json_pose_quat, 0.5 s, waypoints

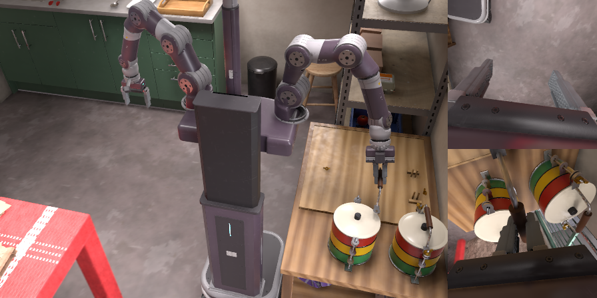R -80 -538 261, -40 -18 -90, 1 -98 19, 17. L 172 528 267, 0 0 -100, 0 100 0, 94. Base. Camera -1248 -347 1396, 71 24 -67, 27 -96 -5
{"right": {"position": [-0.080, -0.538, 0.261], "rotation": [0.094, 0.975, -0.017, -0.202], "gripper": 0.017}, "left": {"position": [0.172, 0.528, 0.267], "rotation": [0.000, 0.000, -1.000, 0.000], "gripper": 0.094}, "base": [0.000, 0.000, 0.000]}

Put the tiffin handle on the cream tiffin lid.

{"right": {"position": [-0.170, -0.490, 0.271], "rotation": [0.091, 0.974, -0.016, -0.208], "gripper": 0.000}}
